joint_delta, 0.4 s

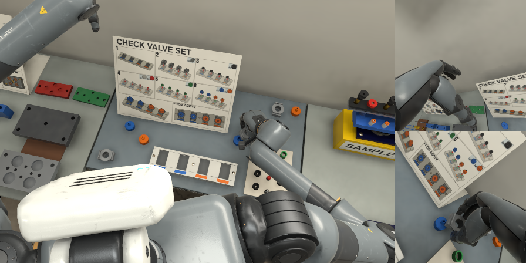R joints -24 54 -17 123 16 -47 40, 421 -336 68, -1 -1 -100, 100 1 -1, 38, tips 17 18 124, 26 73 125, 6 73 125, -13 41 57. L joints 84 46 -50 101 62 -97 65, 625 47 506, 0 0 -100, -100 0 0, 96, tips 17 13 122, 29 -106 123, 6 -107 125, -18 -107 121. Torso joints 798. Camera 24 -73 1032, 41 -9 -91, -21 -98 0

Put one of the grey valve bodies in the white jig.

R571522394531532514408485t501513498i500495499m500493498r500500499
